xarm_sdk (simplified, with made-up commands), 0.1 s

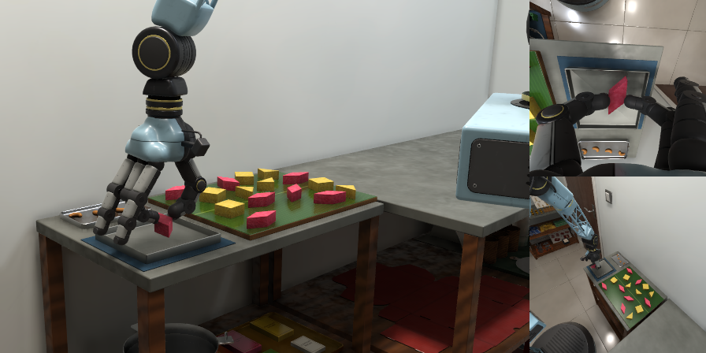R 667 32 838, 1 3 -100, 36 93 3, 21, tips 0 -24 158, 30 101 174, 0 20 160, -30 101 174. Camera 99 906 1174, 39 -89 -24, -91 -41 2
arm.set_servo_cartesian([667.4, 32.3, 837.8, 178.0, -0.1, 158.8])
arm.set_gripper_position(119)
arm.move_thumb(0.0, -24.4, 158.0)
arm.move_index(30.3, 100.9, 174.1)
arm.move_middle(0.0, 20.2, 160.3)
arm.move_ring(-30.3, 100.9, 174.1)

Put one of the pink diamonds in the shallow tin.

arm.set_servo_cartesian([669.0, 30.7, 832.7, 178.0, -0.1, 158.8])
arm.set_gripper_position(37)
arm.move_thumb(0.0, -19.7, 155.7)
arm.move_index(30.3, 100.5, 174.3)
arm.move_middle(0.0, 12.3, 156.8)
arm.move_ring(-30.3, 100.5, 174.3)
